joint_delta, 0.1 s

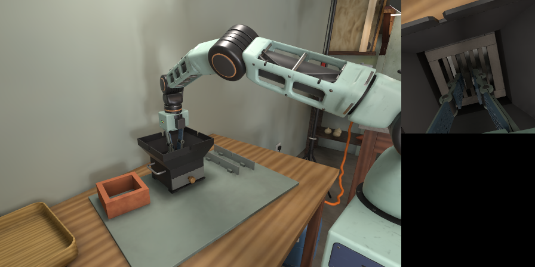R joints -15 69 -36 53 36 67 -10, 699 0 113, 1 -1 -100, -8 -100 1, 21. Torso joints 424. Camera 20 502 528, 68 -64 -36, -69 -73 -2

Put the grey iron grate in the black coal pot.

R500500500501500500500503
